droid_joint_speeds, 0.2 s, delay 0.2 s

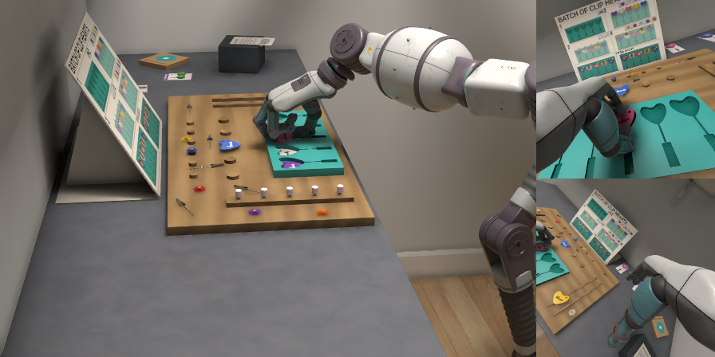R joints 26 143 -35 123 -22 7 153, 537 -546 283, 0 0 -100, 100 0 0, 119, tips 21 -14 152, 30 130 154, 6 130 155. L joints 90 25 -84 105 33 -64 79, 695 -152 33, -3 -27 -96, -97 22 -3, 15, tips 24 -33 133, 26 -82 135, 8 -54 84. Torso joints 442. Camera 1542 1374 696, -43 -81 -40, -88 47 0

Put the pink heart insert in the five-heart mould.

[0.00, 0.00, 0.00, 0.00, 0.00, 0.00, 0.00, 0.00, 0.000, 0.000, 0.000, 0.000, 0.000, 0.000, 0.000, 0.000, 0.000, 0.00, 0.00, 0.00, 0.00, 0.00, 0.00, 0.00, 0.87, 0.000, 0.010, 0.001, 0.000, -0.015, 0.001, 0.000, 0.000, 0.000, 0.000]
